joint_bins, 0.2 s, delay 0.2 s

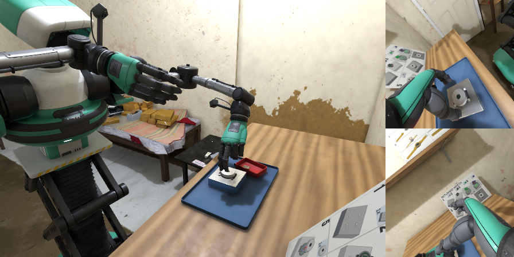R joints 120 27 -84 127 -136 78 -15, 450 116 399, 43 83 -35, 88 -48 -6, 96, tips 15 -12 123, 21 106 124, 4 106 125, -13 107 122, -28 104 102. L joints 75 77 -71 94 118 -67 -66, 483 328 91, 2 0 -100, -27 96 -1, 73, tips 15 -2 125, 24 -91 126, 7 -91 125, -10 -41 66, -22 -39 59. Torso joints 223. Base. Camera 851 -250 502, -62 68 -39, 75 66 -3

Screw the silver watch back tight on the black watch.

128 128 128 128 128 128 128 255 128 128 128 128 128 128 128 128 128 128 128 128 128 128 128 124 151 128 158 103 168 178 235 128 128 128 128 128 128 128 128 128 128 128 128 128 128 128 128 128 128 128
